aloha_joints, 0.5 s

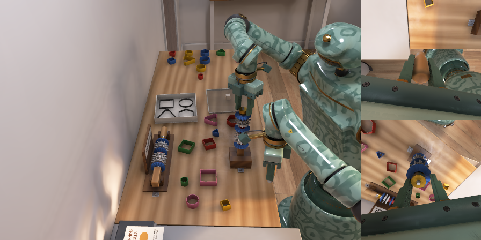R joints 139 23 -92 103 -96 113 -165, 446 -52 256, 0 1 -100, -49 87 1, 38. L joints 118 48 -76 117 156 -133 -88, 456 198 203, 0 -1 -100, -49 -87 1, 27. Torso joints 178. Base. Camera 818 816 937, -13 -78 -61, -97 22 -6
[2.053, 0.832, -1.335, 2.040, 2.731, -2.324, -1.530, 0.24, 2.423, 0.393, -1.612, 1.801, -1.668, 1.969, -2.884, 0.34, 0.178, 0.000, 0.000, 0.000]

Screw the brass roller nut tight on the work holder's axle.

[2.055, 0.833, -1.335, 2.041, 2.733, -2.324, -1.529, 0.00, 2.410, 0.392, -1.593, 1.806, -1.689, 1.986, -2.371, 0.25, 0.178, 0.000, 0.000, 0.000]
